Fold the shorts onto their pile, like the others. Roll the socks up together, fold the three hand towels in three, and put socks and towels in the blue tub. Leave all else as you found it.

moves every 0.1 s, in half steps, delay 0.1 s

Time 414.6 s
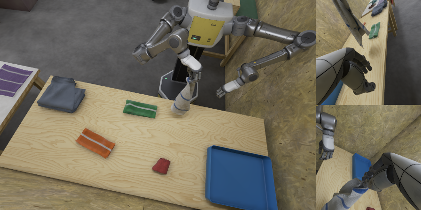C565 R566670369512597477579477443000t517543635i526555636m506556635r489551631e492690429 L644737388500600500592500540035t514475634i525424635m506424635r489423631e737645431

Rt507546473
Rt507546473
Rt507546473
Rt507546473
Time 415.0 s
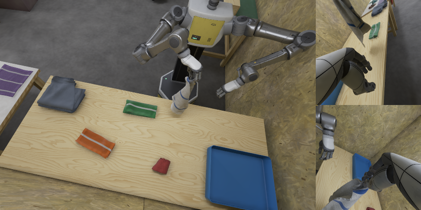C565 R566670369511597477579477443000t517543635i526555636m506556635r489551631e492690429 L644737388500600500592500540035t514475634i525424635m506424635r489423631e737645431

Rt507546473
Rt507546473
Rt507546473
Rt507546473
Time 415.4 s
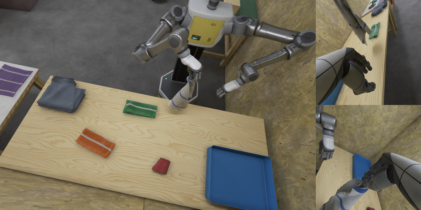C565 R567670369511597477579477443000t517543635i526555636m506556635r489551631e492690429 L644737388500600500592500540035t514475634i525424635m506424635r489423631e737645431

Rt507546473
Rt507546473
Rt507546473
Rt507546473
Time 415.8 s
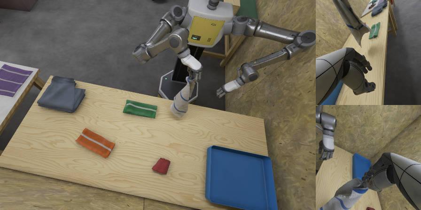C565 R567670369511597477579477443000t517543635i526555636m506556635r489551631e492690429 L644737388500600500592500540035t514475634i525424635m506424635r489423631e737645431

Rt507546473
Rt507546473
Rt507546473
Rt507546473
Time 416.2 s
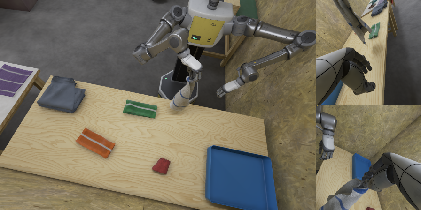C565 R567670369511597477579477443000t517543635i526555636m506556635r489551631e492690429 L644737388500600500592500540035t514475634i525424635m506424635r489423631e737645431

Rt507546473
Rt507546473
Rt507546473
Rt507546473
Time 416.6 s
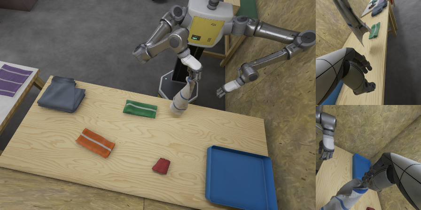C565 R567670369511597477579477443000t517543635i526555636m506556635r489551631e492690429 L644737388500600500592500540035t514475634i525424635m506424635r489423631e737645431

Rt507546473
Rt507546473
Rt507546473
Rt507546473
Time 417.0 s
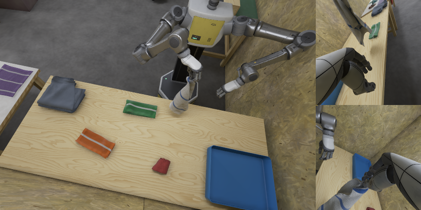C565 R567670369511597477579477443000t517543635i526555636m506556635r489551631e492690429 L644737388500600500592500540035t514475634i525424635m506424635r489423631e737645431

Rt507546473
Rt507546473
Rt507546473
Rt507546473
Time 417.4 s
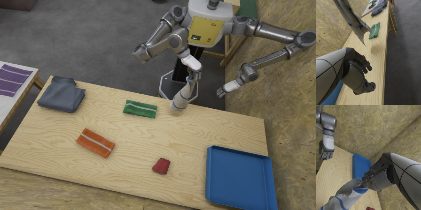C565 R567670369511597477579477443000t517543635i526555636m506556635r489551631e492690429 L644737388500600500592500540035t514475634i525424635m506424635r489423631e737645431

Rt507546473
Rt507546473
Rt507546473
Rt507546473
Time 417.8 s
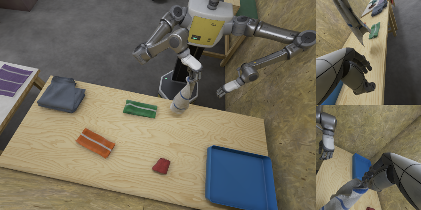C565 R567670369511597477579477443000t517543635i526555636m506556635r489551631e492690429 L644737388500600500592500540035t514475634i525424635m506424635r489423631e737645431

Rt507546473
Rt507546473
Rt507546473
Rt507546473
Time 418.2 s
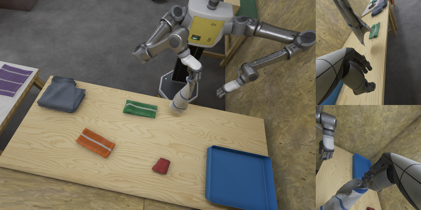C565 R567670369511597477579477443000t517543635i526555636m506556635r489551631e492690429 L644737388500600500592500540035t514475634i525424635m506424635r489423631e737645431

Rt507546473
Rt507546473
Rt507546473
Rt507546473
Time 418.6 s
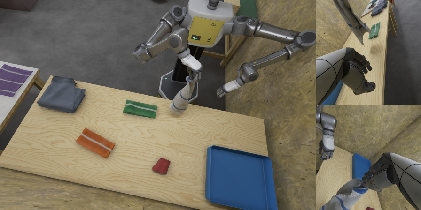C565 R567670369511597477579477443000t517543635i526555636m506556635r489551631e492690429 L644737388500600500592500540035t514475634i525424635m506424635r489423631e737645431

Rt507546473
Rt507546473
Rt507546473
Rt507546473
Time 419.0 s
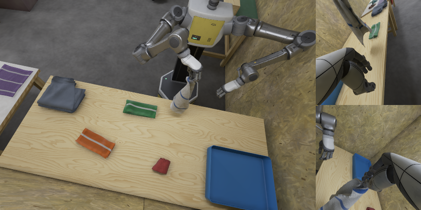C565 R567670369511597477579477443000t517543635i526555636m506556635r489551631e492690429 L644737388500600500592500540035t514475634i525424635m506424635r489423631e737645431

Rt507546473
Rt507546473
Rt507546473
Rt507546473
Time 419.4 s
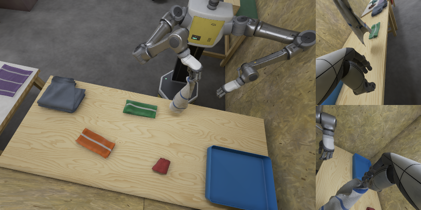C565 R567670369511597477579477443000t517543635i526555636m506556635r489551631e492690429 L644737388500600500592500540035t514475634i525424635m506424635r489423631e737645431

Rt507546473
Rt507546473
Rt507546473
Rt507546473
